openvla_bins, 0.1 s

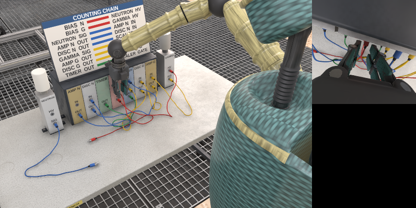R -173 -62 1507, -1 78 63, 82 -35 45, 27. Camera 961, -3 -81 -59

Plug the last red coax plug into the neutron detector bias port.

128 124 125 128 128 128 61
